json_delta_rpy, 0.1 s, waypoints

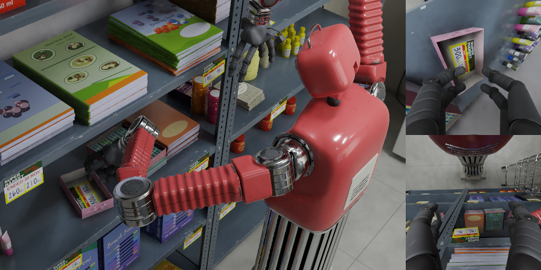R 291 0 1357, 0 0 -100, 0 100 0, 126, tips 18 -74 147, 18 74 147, -18 74 147, -18 -74 147. L 568 371 980, 46 44 -77, 33 72 61, 29, tips 18 23 147, 18 -22 147, -18 -22 146, -18 22 147. Camera -472 1240 2294, 45 -62 -64, -76 -64 8

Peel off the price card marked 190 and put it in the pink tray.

{"right": {"position": {"x": -0.2, "y": 0.1, "z": -0.1}, "rotation": {"roll": 0.0, "pitch": -0.1, "yaw": 0.0}, "ring": {"ring_x": 0.0, "ring_y": 0.1, "ring_z": 0.0}}, "left": {"position": {"x": -15.1, "y": -46.6, "z": 43.0}, "rotation": {"roll": 15.8, "pitch": -14.0, "yaw": -16.4}, "grip": 0.24, "thumb": {"thumb_x": 0.0, "thumb_y": 0.7, "thumb_z": -0.1}, "index": {"index_x": 0.0, "index_y": -0.5, "index_z": 0.0}, "middle": {"middle_x": 0.0, "middle_y": -0.5, "middle_z": 0.0}, "ring": {"ring_x": 0.0, "ring_y": 0.5, "ring_z": 0.0}}}
